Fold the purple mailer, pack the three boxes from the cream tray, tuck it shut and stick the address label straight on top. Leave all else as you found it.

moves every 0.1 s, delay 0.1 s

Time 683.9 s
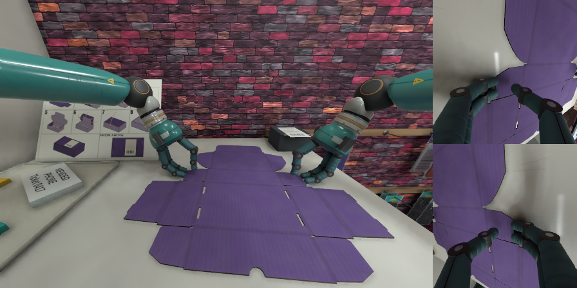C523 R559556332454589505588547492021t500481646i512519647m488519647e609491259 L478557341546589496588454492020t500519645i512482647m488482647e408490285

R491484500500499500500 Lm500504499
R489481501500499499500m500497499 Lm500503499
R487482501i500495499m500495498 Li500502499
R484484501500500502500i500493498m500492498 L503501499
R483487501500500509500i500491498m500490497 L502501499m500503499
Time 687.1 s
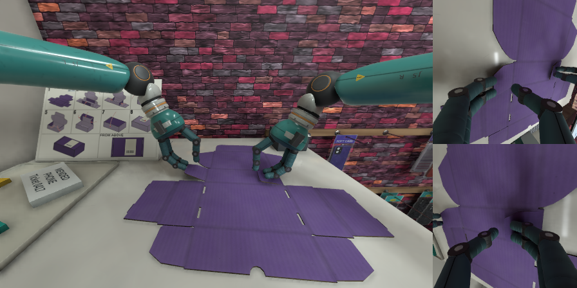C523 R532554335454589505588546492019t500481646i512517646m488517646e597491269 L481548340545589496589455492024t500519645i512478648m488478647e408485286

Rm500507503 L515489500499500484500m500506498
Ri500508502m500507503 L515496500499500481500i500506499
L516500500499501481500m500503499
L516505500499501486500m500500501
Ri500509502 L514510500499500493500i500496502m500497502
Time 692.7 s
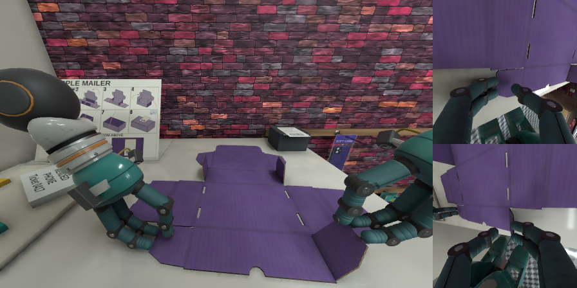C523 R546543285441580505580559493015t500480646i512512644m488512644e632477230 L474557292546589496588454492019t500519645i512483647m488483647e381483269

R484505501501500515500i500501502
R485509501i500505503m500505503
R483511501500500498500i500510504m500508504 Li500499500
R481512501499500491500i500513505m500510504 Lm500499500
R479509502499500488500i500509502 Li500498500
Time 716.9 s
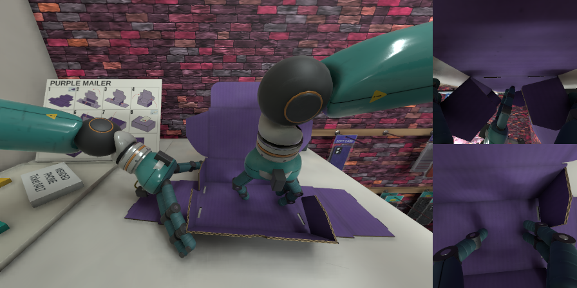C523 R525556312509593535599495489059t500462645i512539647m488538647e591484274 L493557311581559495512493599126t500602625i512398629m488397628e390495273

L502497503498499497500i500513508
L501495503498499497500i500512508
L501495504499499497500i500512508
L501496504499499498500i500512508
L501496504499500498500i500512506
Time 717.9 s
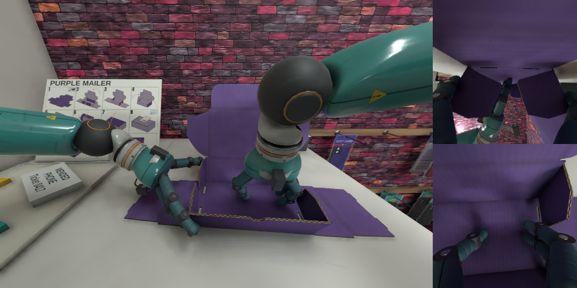C523 R525556312509593535599495489059t500462645i512539647m488538646e591484274 L492553313587549493510497599126t500595631i512423644m488405635e389500271

L502497503498500495500t500482510i500522507m500515507
L502497504498500495500t500481510i500524505m500517506
L502497504498501495500t500483508i500523504m500515504
L503497505498501496500t500486506i500523503m500510503
L503497505498500497500t500483507i500529501m500511504
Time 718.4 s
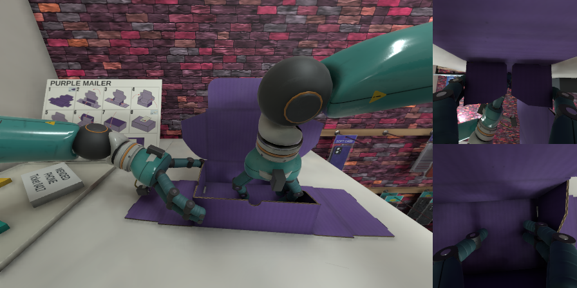C523 R525556312509593535599495489059t500462645i512539647m488538646e591484274 L492551314591541492510498600126t500579641i512433648m488429645e389504269

L502498505t500483507i500531501m500510504
Lt500481507i500535500m500511504
L502498505t500480507i500535500m500511504
L502499505t500481507i500536501m500512504
Lt500481507
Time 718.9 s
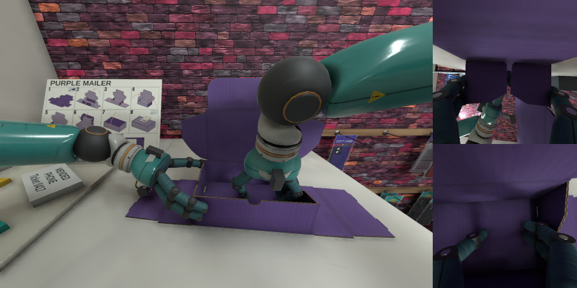C523 R525556312509593535599495488059t500462645i512539647m488538646e591485274 L492551314592539492509498600126t500579642i512433646m488433647e389505268

Rt500490501 L502499505t500482507m500513504
hold
L502500505
hold
Rm500499501 Li500536501m500514503
hold
R500515498t500486501i500504500m500504501
R500505498t500481500i500507500m500509501 L502501505
R500493498t500480500m500511501 L502502505i500537502m500515504
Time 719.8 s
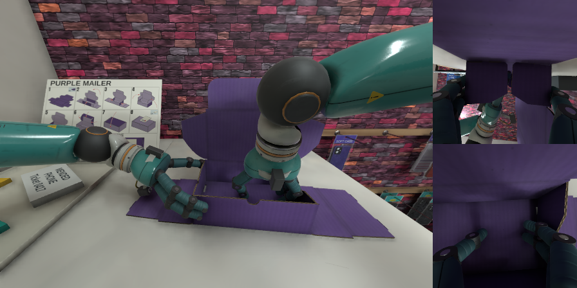C523 R525556312509593534599495488067t500457646i512542647m488540647e591484274 L492551314592539492509498600126t500581642i512434646m488434648e389505268

R500482500499500499500t500483499m500510500 L502504504
R500473502t500499500m500503500 L501505502
R500472500499501500500t500508500m500499499 L500507500
R501473500499501501500t500510501 L500508500
R508469498500498507500t500507500
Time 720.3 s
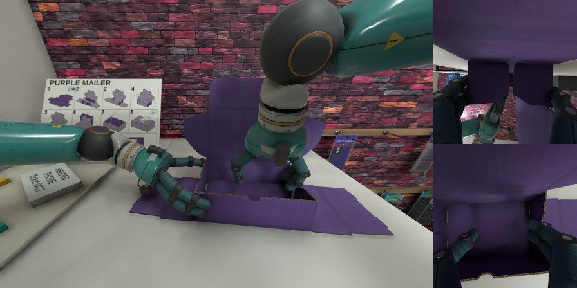C523 R525543312510594534599495487079t500449646i512545647m488546647e592477274 L492551315592538492510498600126t500583641i512436647m488436649e390506268

R517465496500495513500
R528473494499494516500
R534486493499495517500e555490457
R538494494498495517500
R541497494497495517500
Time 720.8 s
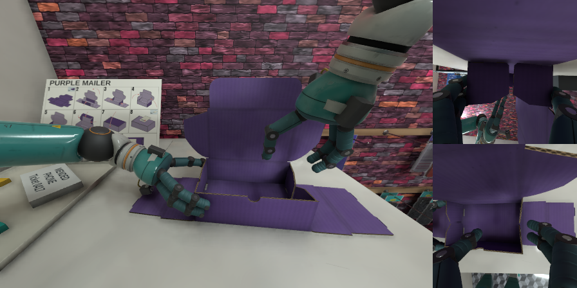C523 R539531308480592533597522496076t500453645i512545647m488546646e617470255 L492551315592538492510498600126t500583641i512436647m488436649e390506268

R544502495496495517500
R547507496494496516500
R547514499492497513500
R546521501490498510500
R544526501488498507500
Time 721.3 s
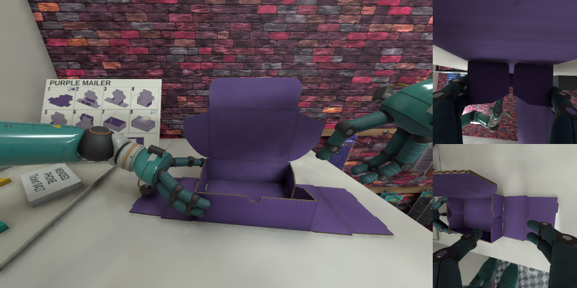C523 R563535306455587521588547498076t500453645i512545647m488546646e631469233 L492551315592538492510498600126t500583641i512437647m488436649e390506269

R543527501487499506500
R534522501489499505500
R524516501493499503500
R512509501496500501500
hold
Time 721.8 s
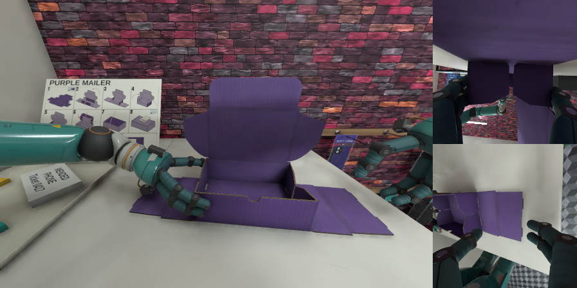C523 R579545305447585506584553491076t500453645i512545647m488546646e631475233 L492551315592538492510498599126t500583641i512437647m488436649e390506268

hold
hold
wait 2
R501502501
hold
hold
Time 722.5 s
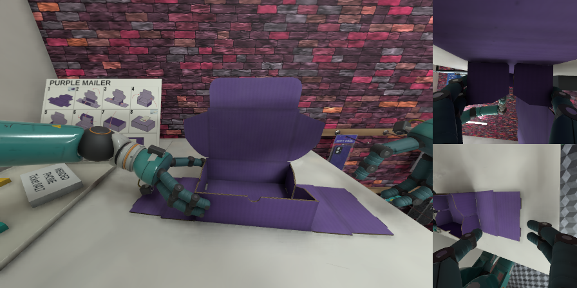C523 R579545305448585506584553490076t500453645i512545647m488546646e631475233 L492551315592538492510498599126t500583641i512437647m488436649e390506268

R500501501
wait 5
R500504501t500506500i500492500m500491500
R500508502t500510500i500488500m500488500
R501511502t500509500i500488500m500488500
R501510502t500511500i500489500m500489500
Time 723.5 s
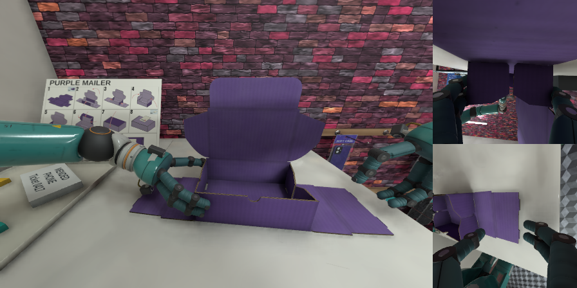C523 R579548306448585506584553490058t500461645i512536647m488536646e630477234 L492551315592538492510498599126t500583641i512437647m488436649e390506268

R501510502t500510500i500495500m500495500
R500509502t500505500i500495500m500495500
R500509502t500501500i500499500m500499500
R500508502t500505499i500494499m500495499
R500507502t500502500i500499500m500499500
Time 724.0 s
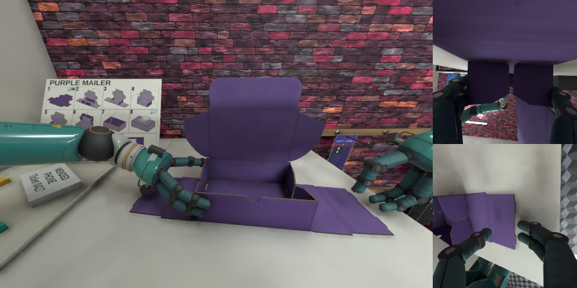C523 R580552306448585506584553490042t500469645i512528647m488529646e630479235 L492551315592538492510498599126t500583641i512437647m488436649e390506268

R499506501t500505499i500496499m500497499
R499505501t500499500i500501500m500501500e499499501
R499504500t500499500e499498501
R499504501m500501501
R498505501
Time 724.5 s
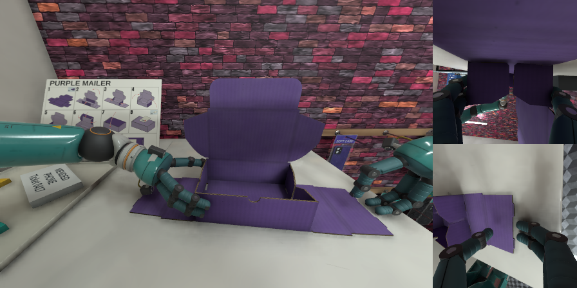C523 R579555307447585506584553490039t500471645i512527646m488528646e629480236 L492552315592538492510498599126t500583641i512437647m488436649e391506268

R495504501
R490503501
R487503501i500502501m500502501
R486502501i500503501
R489496501500500500500m500503501
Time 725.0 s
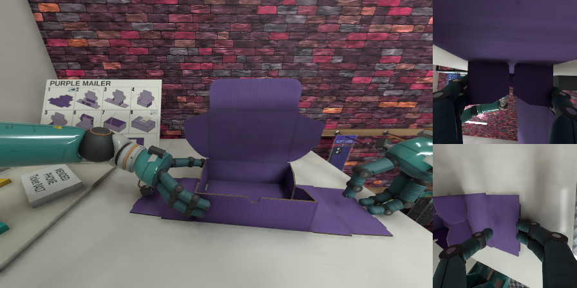C523 R575555307449586506585552490041t500471645i512529646m488529646e628480237 L492552315592538492510498599126t500584641i512437647m488436649e390506268

R490490501500500500500
R491487501500500499500m500497500
R492486501500500498500i500494499
R491486501499500498500i500492499m500492499
R491488502499500498500i500491499m500490499
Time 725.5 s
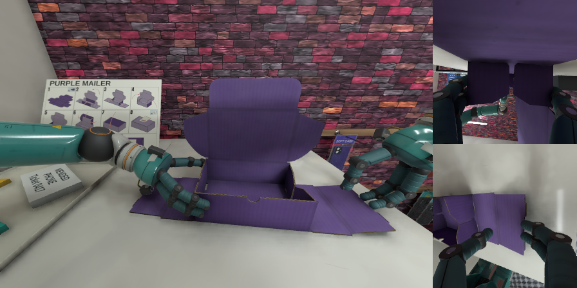C523 R573549307453588506587548489047t500471645i512535647m488535648e628476238 L492552315592538492510498599126t500584641i512437647m488436649e390506268

R493493501i500490499m500489499
Ri500489498m500488498
R495500501500499501500i500489498m500488497
Ri500489498
Rm500489498
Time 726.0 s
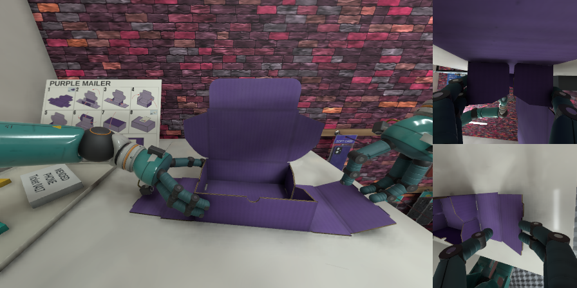C523 R572547307455589505588545490042t500471645i512530647m488530647e628475238 L492552315592538492510498599126t500584641i512437647m488436649e390506268

Ri500490498
R495498501500500504500m500490498
R497493501501500509500i500490499
R497487501501500513500
R494478501502500516500m500494499
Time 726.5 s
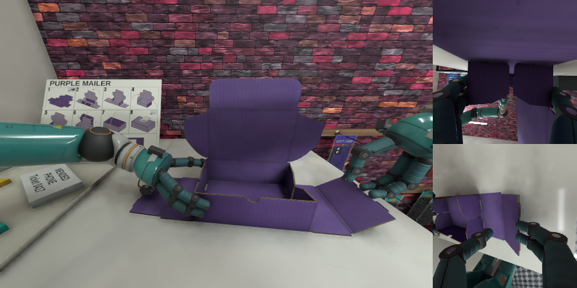C523 R572543307446584506584554490036t500471645i512525646m488522645e629475236 L492552315592538491510498599126t500584641i512437647m488436649e390506268

R489472502502499516500i500494499m500503501
R486472502501500514500i500502500m500507501
R487478502501500511500i500507501m500507502
R493489501i500507501
hold
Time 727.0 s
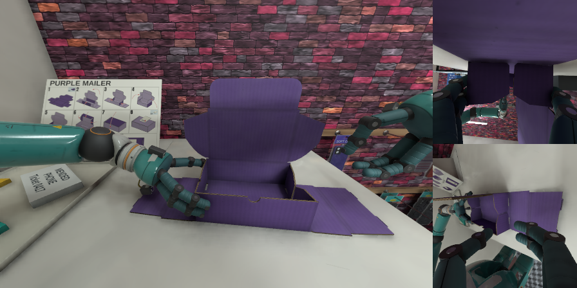C523 R566531308430571509570571492039t500471645i512526646m488527647e630476233 L492552315592538491510498599126t500584641i512437647m488436650e391506268

Rm500501500
hold
R504504501499500499500
R510509500499500496500
R517516499499500493500
R524524499499500489500
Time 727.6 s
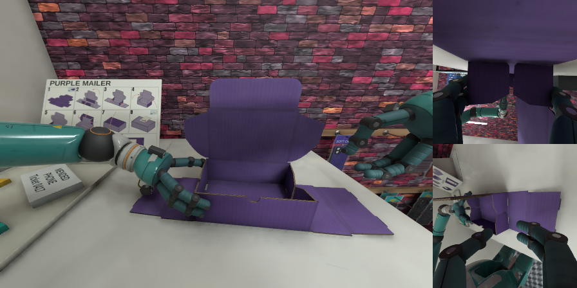C523 R569533308433573508573568492040t500471645i512527646m488528647e630476233 L492552315592538491510498599126t500584641i512437647m488436650e391506268

R526529499499500488500
R520529499499500490500e499501503
R513528499499500493500e498503504
R506525500500500495500
R501522501500500497500
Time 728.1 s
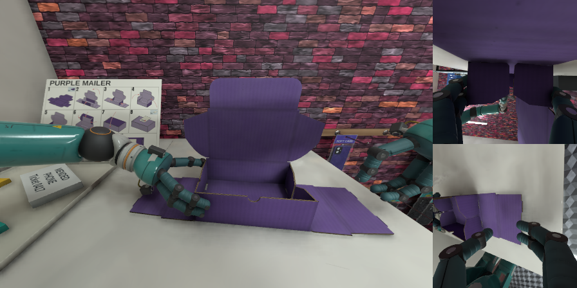C523 R579548307446584506583555490040t500471645i512527646m488528647e630477234 L492552315592538492510498599126t500584641i512437647m488436650e391506268

R499519500
R499513501
R499509501
R497506501
R492504501
